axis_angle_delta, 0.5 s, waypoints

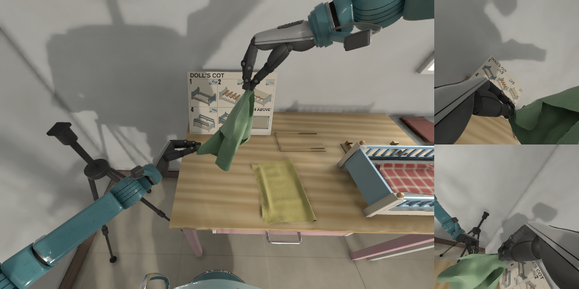R 477 -76 1225, -2 31 -95, 47 84 27, 0, tips 15 45 125, 23 55 127, 2 52 126. L 472 63 1011, 19 -98 0, -98 -19 0, 0, tips 15 -46 125, 22 -54 126, 4 -46 124. Base. Head 0 49. Camera 127 0 1420, 66 0 -75, 0 -100 0

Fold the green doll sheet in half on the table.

right position: 0.0 -3.7 -3.5; rotation: 0.69 0.32 -0.65 18.9; thumb: 0.4 3.2 -1.6; index: -0.4 -2.4 -1.1; middle: 0.2 -1.1 -0.7
left position: 0.4 3.2 4.4; rotation: 0.99 0.16 -0.05 20.4; thumb: 0.5 -3.8 -2.1; index: -0.3 2.6 -1.4; middle: 0.1 1.0 -0.7
base: 0.0 -0.1 0.0
